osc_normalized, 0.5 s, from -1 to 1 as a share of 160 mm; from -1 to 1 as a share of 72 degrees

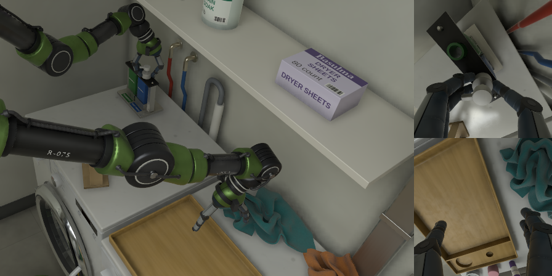R 661 -165 138, 0 0 -100, 100 0 0, 126, tips 0 -75 146, 12 74 147, -12 74 147. L 630 523 167, -1 1 -100, 91 -42 -2, 29, tips 0 24 145, 12 -22 147, -12 -21 147. Base. Camera 233 -753 1086, 36 65 -67, 92 -35 15

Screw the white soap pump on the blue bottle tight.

[0.001, 0.002, 0.000, 0.000, 0.000, 0.000, -1.00, 0.000, 0.000, 0.000, 0.000, 0.000, 0.000, 0.000, 0.000, 0.000, 0.000, -0.006, -0.004, -0.001, -0.002, -0.620, 0.80, 0.000, 0.006, 0.002, 0.000, 0.001, 0.002, 0.000, -0.003, 0.001, 0.000, 0.000, 0.000]
